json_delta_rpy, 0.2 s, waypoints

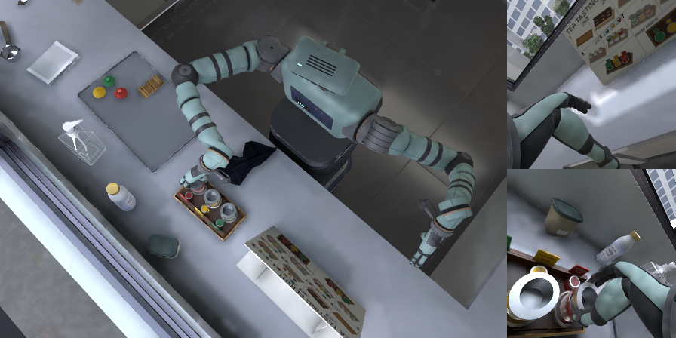R 577 -122 91, -1 0 -100, 87 -50 0, 46, tips 12 10 105, 18 67 105, 4 70 105. L 253 563 145, 0 -1 -100, -94 -34 0, 81, tips 13 10 103, 18 -89 104, 3 -89 105. Base. Camera 781 306 1479, -26 -22 -94, -68 73 2

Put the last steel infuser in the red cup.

{"right": {"position": {"x": 0.3, "y": -0.2, "z": -5.5}, "rotation": {"roll": 0.0, "pitch": -0.4, "yaw": -0.2}, "grip": 0.40, "thumb": {"thumb_x": 1.0, "thumb_y": 12.1, "thumb_z": -1.1}, "index": {"index_x": -0.9, "index_y": -6.9, "index_z": -0.2}, "middle": {"middle_x": -0.4, "middle_y": -5.1, "middle_z": -0.4}}, "left": {"position": {"x": 0.0, "y": 0.3, "z": -0.2}, "rotation": {"roll": 0.4, "pitch": 0.0, "yaw": -0.1}}, "base": {"forward": 0.1, "left": 0.8, "turn_left": 0.0}}
